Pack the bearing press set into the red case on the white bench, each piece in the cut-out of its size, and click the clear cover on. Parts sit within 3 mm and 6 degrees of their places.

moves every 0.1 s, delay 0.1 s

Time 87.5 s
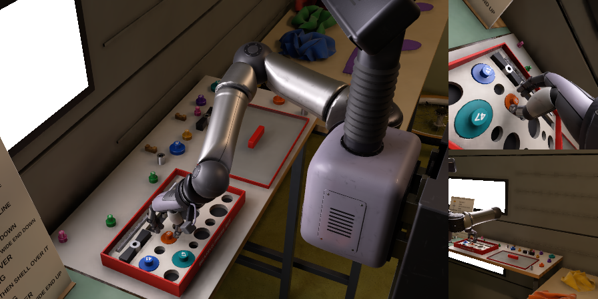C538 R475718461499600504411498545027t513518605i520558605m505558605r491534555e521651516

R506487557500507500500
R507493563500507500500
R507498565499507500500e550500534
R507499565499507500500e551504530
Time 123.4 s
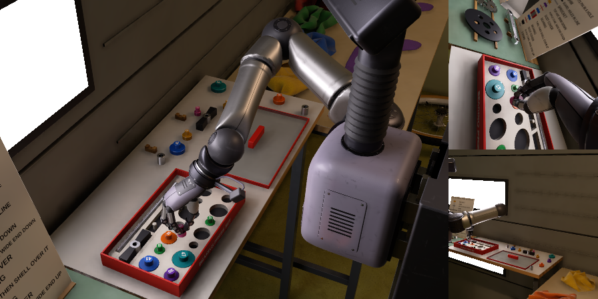C538 R485713455500600500405500470004t513530604i520544605m505549606r491536548e536643528

R510513498r500499501
R504507498500499499500
hold
hold
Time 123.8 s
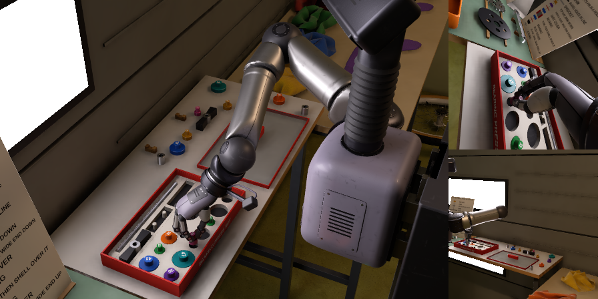C538 R489717455500600500405500469004t513530605i519545605m505549605r491535549e536646529

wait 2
R500501499
R500504499
R501506499
R500507499
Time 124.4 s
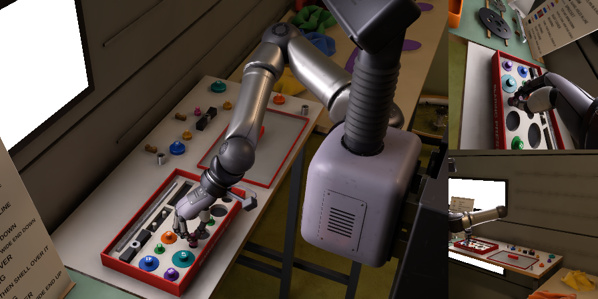C538 R489718455500600500405500469004t513530605i519545605m505549605r491535549e536646529

R500507499
R500507499500500501500
R501507499
R501506499
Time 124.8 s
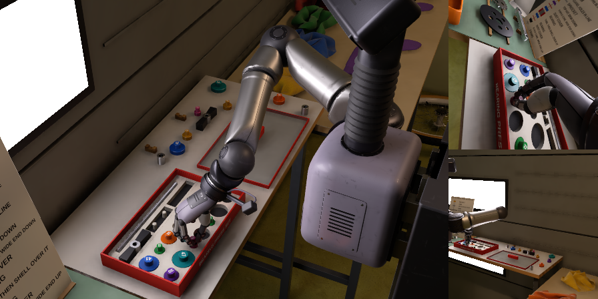C538 R489720455500600500405500469004t513530605i519545605m505549605r491535549e535648529

R500504499
R500502499
hold
hold
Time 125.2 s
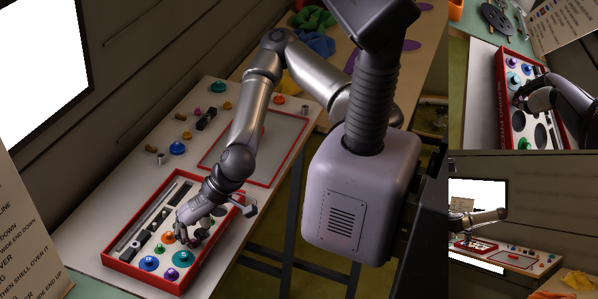C538 R489722455500600499405499469004t513530605i519545605m505549605r491535549e535649529

Rt499504499i501500500m500497499
Rt500501500i501500500m500499500
Rt500499500i500501500m500501500
Rt500498500i500502500m500502500
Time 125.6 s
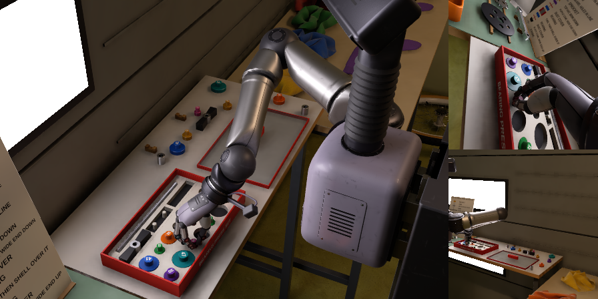C538 R489722455500600499405499469005t513529605i520545605m505549605r491535549e535649529

Rt500497500i499504500m500504500
Rt500496500i499505500m500505500
Rt500488499i500513500m500512500r500499503
Rt500487499m500508500r500499504
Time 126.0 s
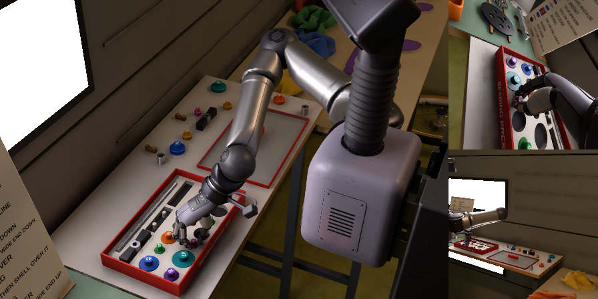C538 R489722455500600499405499469013t513526605i519550605m505554605r491535549e535649529

Rt500488499r500499505
Rt500497500i501504501
R500498499t500502501i501504501
R499490499i501505501e502496500
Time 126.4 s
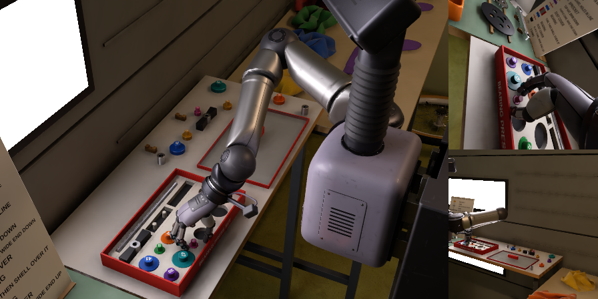C538 R489722455500600499405499469032t513515604i519558605m505560605r491533555e535649529

R499480499r500500501e505488501
R500467499i500501500e509478501
R501459499i500499500e512472500
R501460499e512474499
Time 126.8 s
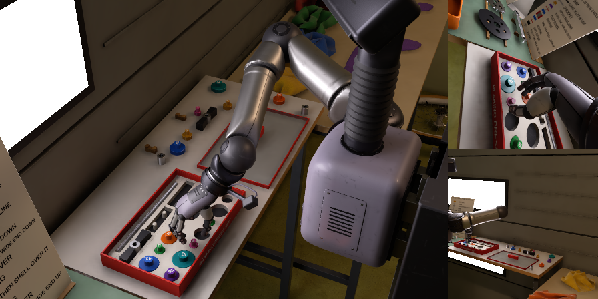C538 R489714455500600499405499469031t513517605i520562606m505560605r491533556e537646529

R500468498
R500481499i500499500
R500491499
R500497499
